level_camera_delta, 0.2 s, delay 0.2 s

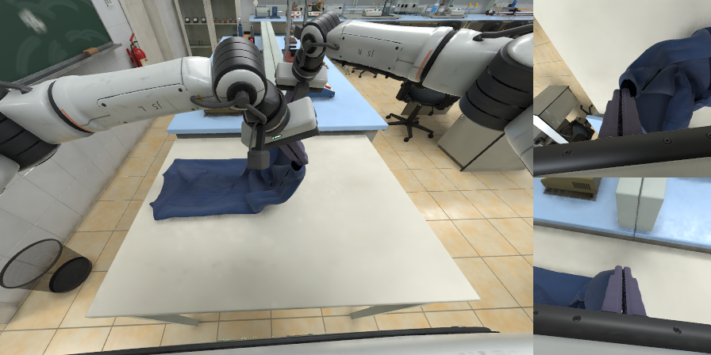R 68 291 580, -15 84 52, 99 11 10, 3. L 85 291 323, 46 82 34, -89 44 14, 3. Base. Head -3 48. Camera 1333, 0 74 67, 100 0 0

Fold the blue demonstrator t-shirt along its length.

R540536504497502497503 L542536504496501497502 B500500500
